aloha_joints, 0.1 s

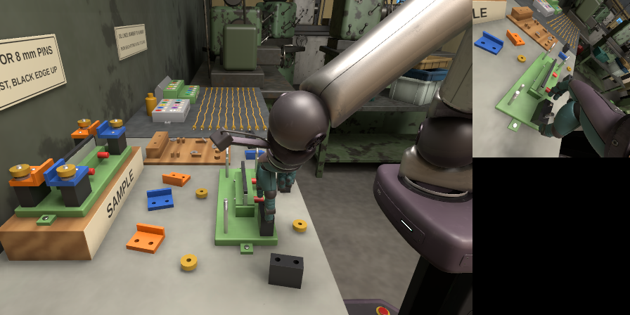R joints -59 26 -40 110 -20 64 122, 428 59 79, 1 0 -100, -1 -100 0, 63, tips 15 8 125, 24 86 126, 6 86 125, -10 41 66, -21 39 60. Torso joints 625. Base. Camera 502 531 408, -3 -90 -44, -100 2 1
[-1.023, 0.456, -0.694, 1.917, -0.352, 1.123, 2.123, 0.66, 0.015, 0.008, 0.125, 0.024, 0.086, 0.126, 0.006, 0.086, 0.125, -0.010, 0.041, 0.066, -0.021, 0.039, 0.060, 0.625, 0.000, 0.000, 0.000]

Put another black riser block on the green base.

[-1.030, 0.435, -0.701, 1.902, -0.356, 1.160, 2.119, 0.53, 0.015, 0.019, 0.125, 0.024, 0.075, 0.126, 0.006, 0.074, 0.125, -0.010, 0.040, 0.065, -0.021, 0.039, 0.060, 0.625, 0.000, 0.000, 0.000]
